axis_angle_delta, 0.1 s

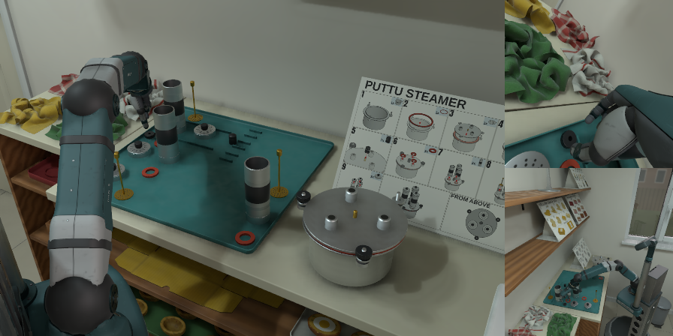R 353 644 67, 8 -2 -100, 32 95 1, 23, tips 15 20 124, 15 73 125, 7 44 74. Base. Camera 60 -690 781, 35 75 -56, 90 -43 -2

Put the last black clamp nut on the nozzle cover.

position: 0.3 0.0 -1.2; rotation: -0.07 0.62 -0.78 1.3; gripper: 2.0; thumb: 0.1 0.3 0.0; index: 0.1 -0.2 0.0; middle: 0.0 0.0 0.0
base: 0.0 0.0 0.0
